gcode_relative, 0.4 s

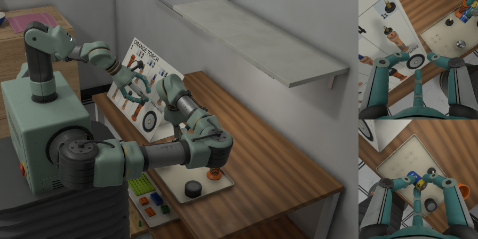R 495 75 158, 33 23 -91, 37 -92 -10, 22, tips 0 -16 144, 17 10 146, -20 9 146. L 446 290 195, 61 -27 -75, -18 -96 21, 43, tips 0 30 147, 26 -15 146, -26 -15 147. Base. Camera -176 -1074 1079, 42 72 -55, 88 -48 3

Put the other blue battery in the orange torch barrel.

T1 G91 G1 X20.7 Y-33.4 Z25.0 A-13.2 B-3.5 C8.3 S7.2
T1 M100 (index) -0.1 1.0 0.0
T1 M100 (middle) 1.0 0.3 -0.9
T2 G91 G1 X0.0 Y0.0 Z0.0 A0.0 B0.0 C0.0 S43.5
